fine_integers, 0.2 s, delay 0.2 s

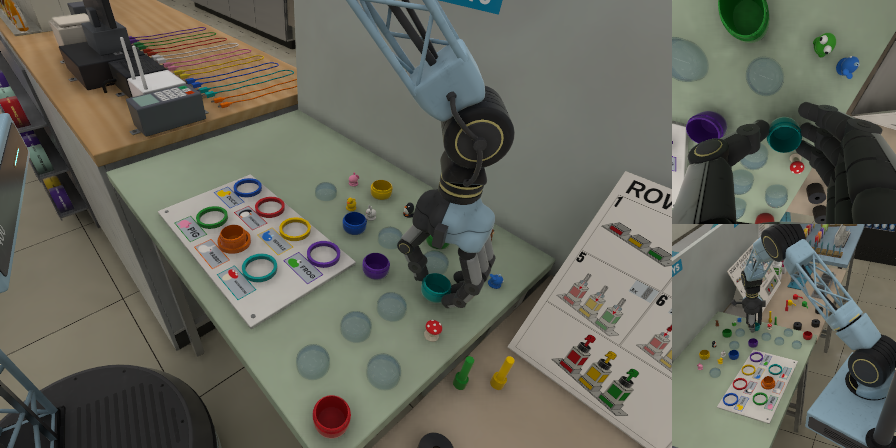R 749 -244 43, 1 -3 -100, 51 -86 3, 40, tips 0 -31 175, 30 27 177, 0 32 178, -30 29 178. Base. Camera 381 -567 548, 35 67 -65, 90 -44 2
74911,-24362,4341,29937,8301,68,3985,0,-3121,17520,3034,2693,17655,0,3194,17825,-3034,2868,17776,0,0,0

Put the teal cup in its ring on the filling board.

69615,-20448,8138,29401,10242,92,2505,0,-2320,17332,3034,2493,17655,0,2192,17626,-3034,2536,17718,13,0,-1
